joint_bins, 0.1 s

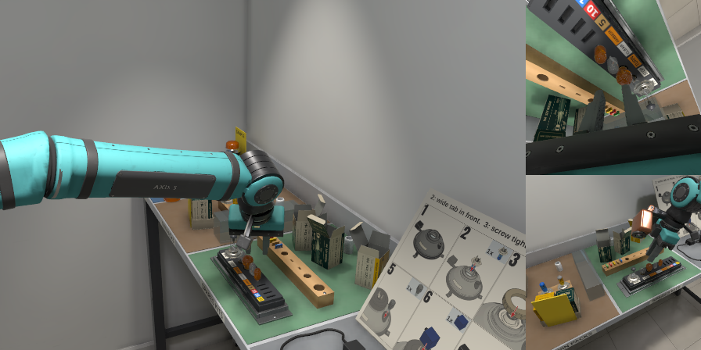R joints -19 -12 116 24 63 -63, 525 245 89, 12 42 -90, -96 28 0, 25. Camera 287 -698 636, 24 90 -36, 97 -25 2

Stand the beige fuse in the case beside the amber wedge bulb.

125 127 129 122 122 146 59
